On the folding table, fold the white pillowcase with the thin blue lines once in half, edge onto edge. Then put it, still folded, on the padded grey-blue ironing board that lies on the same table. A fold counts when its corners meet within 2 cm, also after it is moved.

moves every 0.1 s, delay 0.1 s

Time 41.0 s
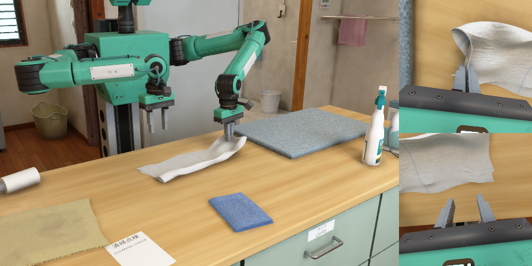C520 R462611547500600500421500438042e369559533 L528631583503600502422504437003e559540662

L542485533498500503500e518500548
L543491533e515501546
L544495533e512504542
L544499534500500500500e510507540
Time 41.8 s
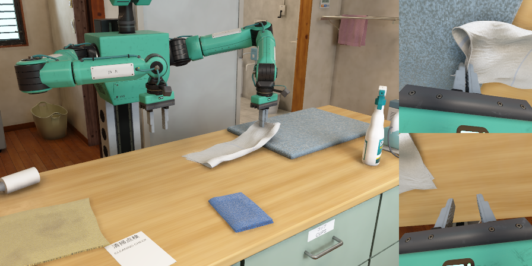C520 R462611547500600500421500438042e369559533 L565629610499600500422499437003e569545699

L544507534501499498500
L544503534502498497500
L544501534502497497500
L544500534502497497500
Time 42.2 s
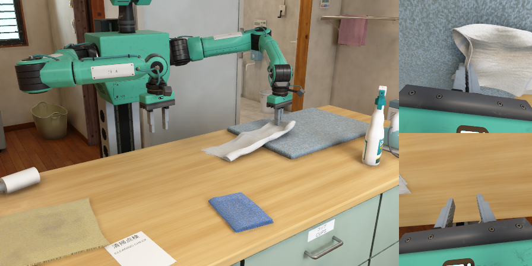C520 R462611547500600500421500438042e369559533 L583631624502600502424503435003e570551713

L545499534503496497500e498503517
L545498534503496496500e498505516
L545498534503497496500e499509513
L544499535503497497500e499510512
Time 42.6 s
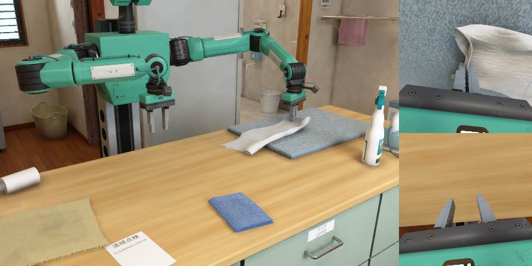C520 R462611547500600500421500438042e369559533 L603631638506600506427508432003e569554721

L544500534503497497500e499505507
L539500531503497497500
L535500527502497497500
L528502522502497497500
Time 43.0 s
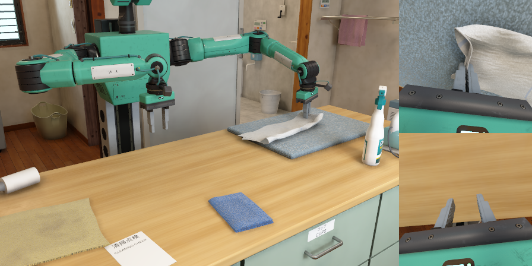C520 R462611547500600500421500438042e369560533 L620632651509599509431513429003e568556725

L521503517
L513503511
L508501507501499499500
L503500504
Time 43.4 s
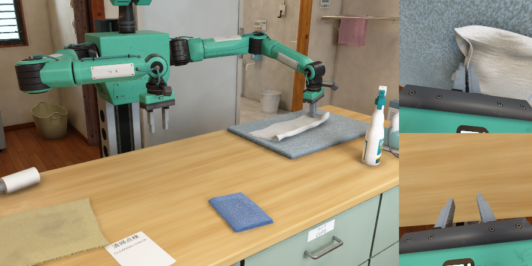C520 R462611547500600500421500438042e369560533 L627633656510599511432515428003e568557725

L500499501
L499499500500500499500
hold
hold
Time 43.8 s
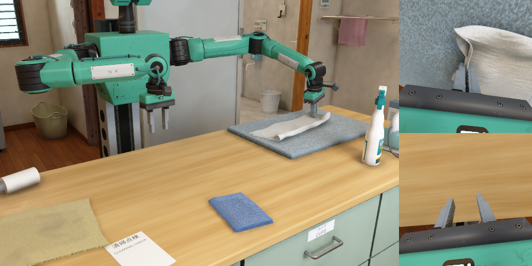C520 R462611547500600500421500438042e369560533 L627633656511599512432516428003e568557724

hold
hold
L498498500
hold
L498498500
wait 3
L500498501500499500507
L502498503500498500523
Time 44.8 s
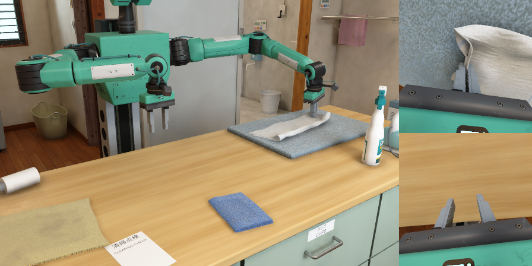C520 R462611547500600500421500438042e369560533 L627633656511599512433516428010e568557724

L505498504500497500500
L508499506500496500500
L512499509500494500500
L516498513500492500504
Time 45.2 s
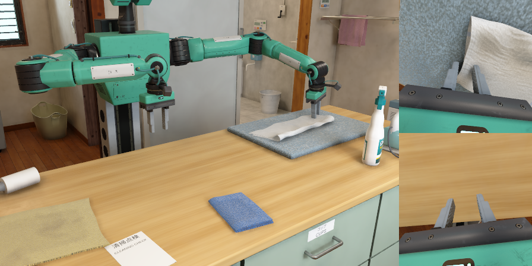C520 R462611547500600500421500438042e369560533 L631633659510599512437516424026e569557723

L517494513500491500500
L514488511500492500510
L507477506
L497468501499500500500
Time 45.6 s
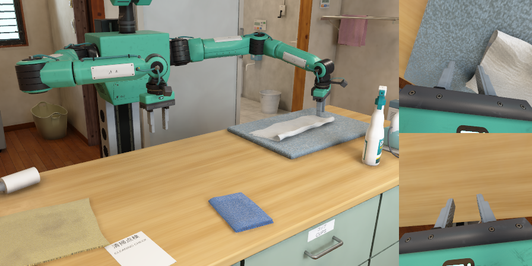C520 R462611547500600500421500438042e369560533 L637629663508599513445515418040e569557722

L481465494498503500500e496490512
L466468489497506501500e495491517
L457471486497508503500
L453472484497509504503
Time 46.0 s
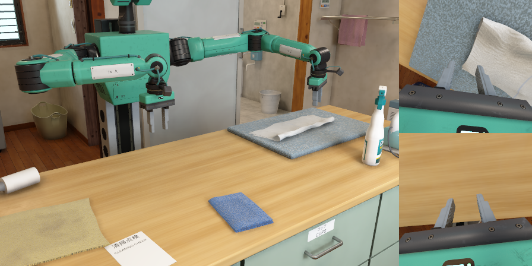C520 R462611547500600500421500438042e369559533 L626616659507599509439511422040e567554730

L452472483497509504500
L451472483496509503500
L451472483496509504500
L453473484497509504500
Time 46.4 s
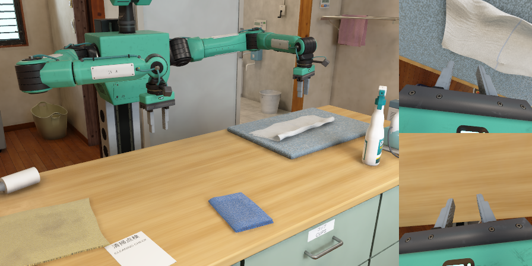C520 R462611547500600500421500438042e369560533 L607605652504600503429505430043e565554735

L461478487498508504500
L470483490498506503500e500494498
L483491495
L492495498
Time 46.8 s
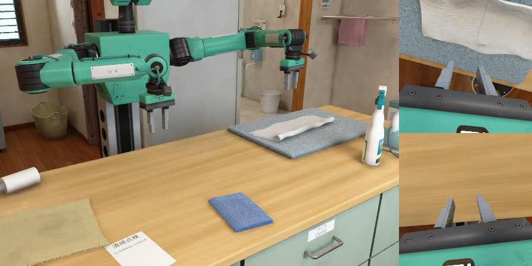C520 R462611547500600500421500438042e370559533 L595598648501600500423500436043e564552736

hold
L499499500
hold
hold
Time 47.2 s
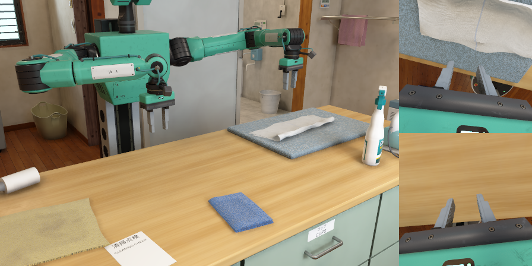C520 R462611547500600500421500438042e369559533 L595598648500600500423500436043e564552736

L491504491500500500496
L484510481500500500488
L476517470
L470521463500500500492
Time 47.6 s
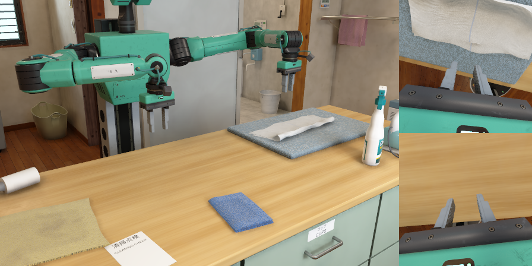C520 R462611547500600500421500438042e369559533 L589602641500600500423500436031e566551731

L467523459e507490466
L467523459499500500492
L468522460
L467523460500500500493
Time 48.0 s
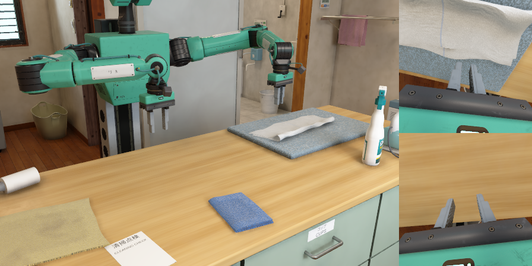C520 R462611547500600500421500438042e370560533 L576612624500600500423500436015e569548717

L467524459
L468524459499500500494e502498454
L471525463e500500456
L474527468e499504459
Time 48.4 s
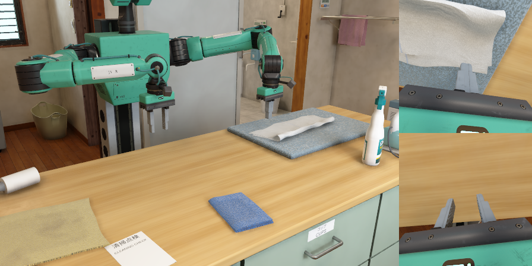C520 R462611547500600500421500438042e370559533 L563623607500600500423500436000e570547698

L483529480e499509470
L492529491
L498522499
L499513501
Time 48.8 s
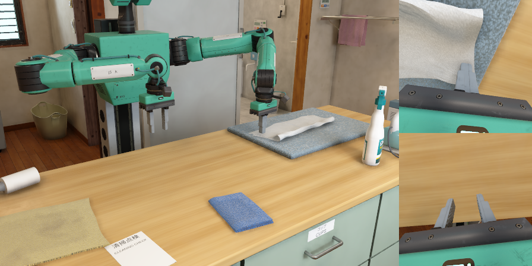C520 R462611547500600500421500438042e369559533 L559635601500600500423500436000e570551690

L500504501500500499500
hold
hold
hold
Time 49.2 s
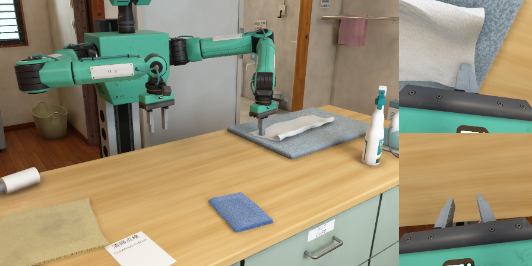C520 R461611547500600500421500438042e369560533 L559635601500600500423500436000e570551690

L503501497
L506500493
L509500489
L509498488
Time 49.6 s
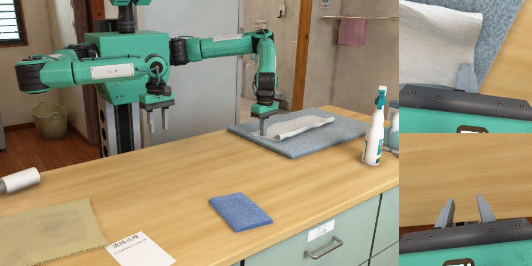C520 R462611547500600500421500438042e370560533 L561635599500600500423500436000e569552688

L507492491
L504486495
L501487498
hold
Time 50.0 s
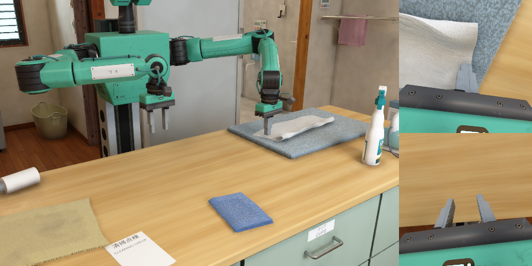C520 R462611547500600500421500438042e369559533 L563631596500600500423500436000e569551686

L499498501
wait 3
L499499501
hold
hold
L501489504
L504478509500500500510
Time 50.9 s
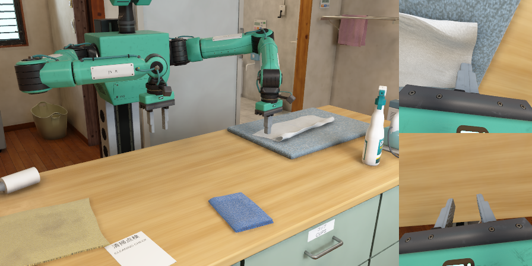C520 R462611547500600500421500438042e369559533 L563631596500600500423500436000e569550687

L511472521e501489521
L519472534500500500516
L524473542
L525474545500500500508
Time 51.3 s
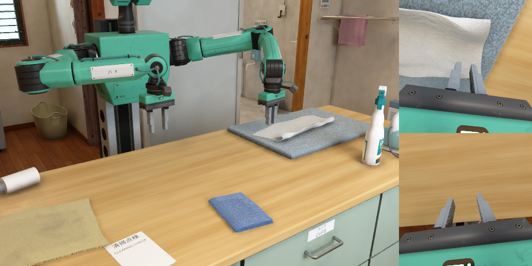C520 R462611547500600500421500438042e369560533 L569620606500600500423500436017e570547701

L525476546
L525476545500500500508
L526476545e495501538
L526475545501500500508
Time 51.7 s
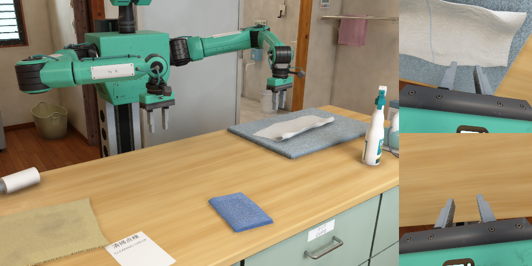C520 R462611547500600500421500438042e369560533 L580610624500600499423500436033e568548720

L525475545
L524476543501500500504
L520480536
L515485528
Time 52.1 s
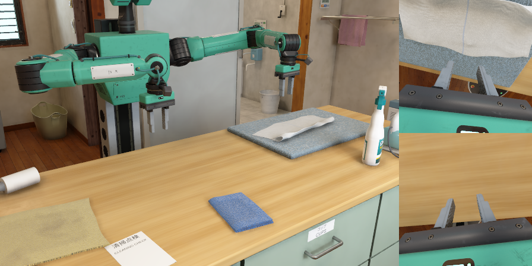C520 R462611547500600500421500438042e369560533 L591601643500600500423500436045e565552734

L508491515
L502496505500500500500
hold
hold
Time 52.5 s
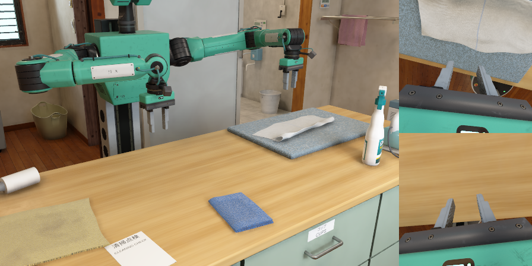C520 R462611547500600500421500438042e369560533 L595598648500600500423500436045e564553736

hold
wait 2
L497498499
hold
L498499500
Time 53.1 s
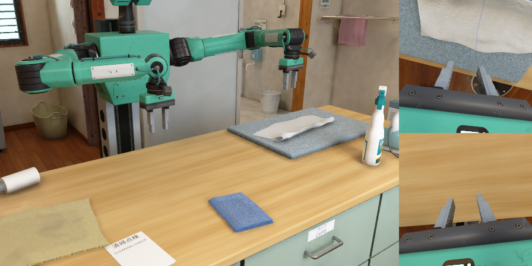C520 R462611547500600500421500438042e370560533 L594598648500600500423500436045e565552736

hold
hold
hold
hold
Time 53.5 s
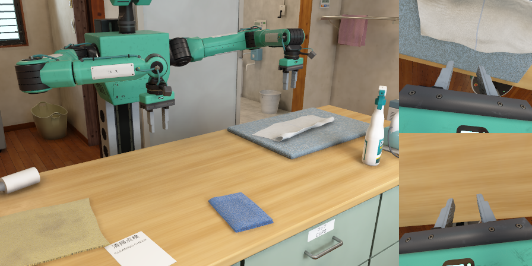C520 R462611547500600500421500438042e369560533 L594598648500600500423500436045e564553736

hold
hold
hold
hold
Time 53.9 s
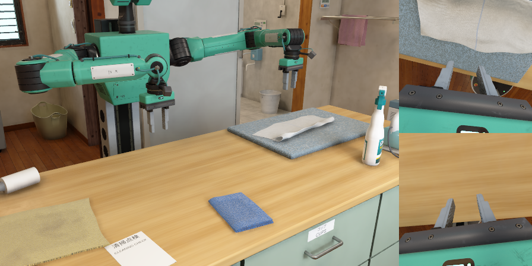C520 R462611547500600500421500438042e369560533 L594598648500600500423500436045e564553736

hold
hold
hold
hold
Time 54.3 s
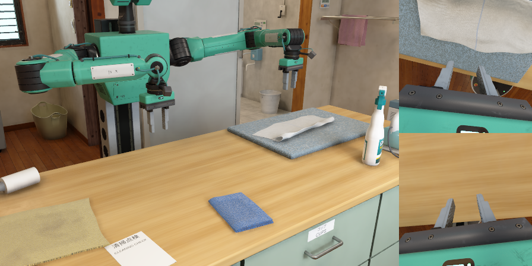C520 R462611547500600500421500438042e369560533 L594598648500600500423500436045e564553736

done
